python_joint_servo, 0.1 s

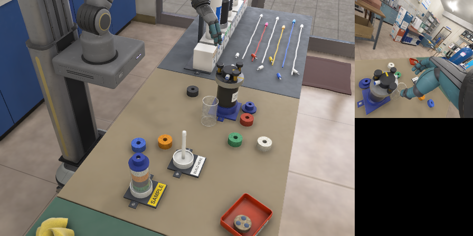R joints -82 43 -93 104 15 41 57, 536 8 293, 27 -1 -96, 53 -84 16, 55, tips 13 5 105, 18 73 105, 4 73 105. Torso joints 521. Base. Camera 783 -994 830, -27 70 -66, 93 37 1
arm.servo_j([-1.433, 0.755, -1.616, 1.810, 0.268, 0.707, 0.991])
arm.gripper.move(0.055)
arm.move_thumb(0.013, 0.005, 0.105)
arm.move_index(0.018, 0.073, 0.105)
arm.move_middle(0.004, 0.073, 0.105)
torso.move(0.521)
base.move(0.000, 0.000, 0.000)

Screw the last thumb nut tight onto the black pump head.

arm.servo_j([-1.537, 0.665, -1.680, 1.906, 0.240, 0.565, 0.885])
arm.move_middle(0.004, 0.074, 0.105)
